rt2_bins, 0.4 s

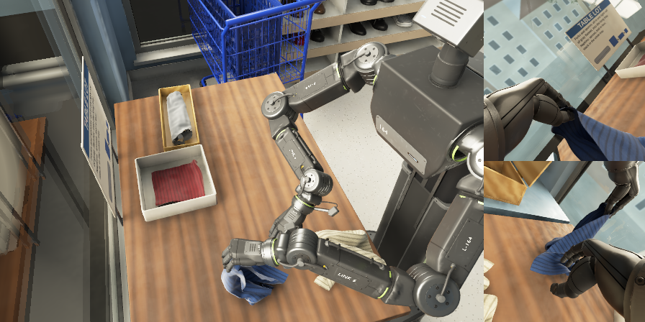R 454 10 903, 12 4 -99, 94 32 13, 42, tips 12 12 104, 18 67 106, 3 67 105, -11 67 102, -24 69 92. L 642 45 1021, 42 -27 -87, -73 47 -50, 0, tips 14 -30 105, 19 -40 105, 4 -39 106, -11 -39 102, -23 -40 92. Base. Camera 791 508 1906, -26 -62 -74, -91 42 -3

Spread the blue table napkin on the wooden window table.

0 146 146 105 125 135 127 122 128 128 128 128 128 128 128 128 128 128 128 128 128 128 128 132 128 124 128 128 128 255 128 128 128 128 128 128 128 128 128 128 128 128 128 128 128 128 128 128
